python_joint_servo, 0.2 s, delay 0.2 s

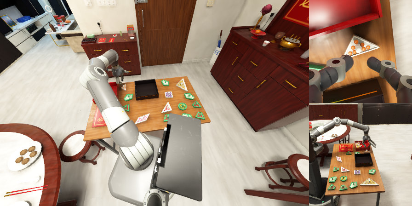R joints 35 64 -44 58 18 78 -10, 482 -611 106, 1 -9 -100, 10 -99 9, 21, tips 0 -24 176, 30 124 157, 0 21 178, -30 124 157. Torso joints 751. Base. Head -76 53. Camera -42 84 812, 15 -58 -80, -97 -25 0
arm.servo_j([0.609, 1.123, -0.760, 1.004, 0.310, 1.366, -0.181])
arm.gripper.move(0.021)
arm.move_thumb(0.000, -0.024, 0.176)
arm.move_index(0.030, 0.124, 0.157)
arm.move_middle(0.000, 0.021, 0.178)
arm.move_ring(-0.030, 0.124, 0.157)
torso.move(0.751)
base.move(0.000, 0.000, 0.000)
head.move(-1.321, 0.929)

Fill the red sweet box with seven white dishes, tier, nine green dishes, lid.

arm.servo_j([0.610, 1.127, -0.761, 1.005, 0.317, 1.354, -0.174])
arm.move_ring(-0.030, 0.124, 0.158)
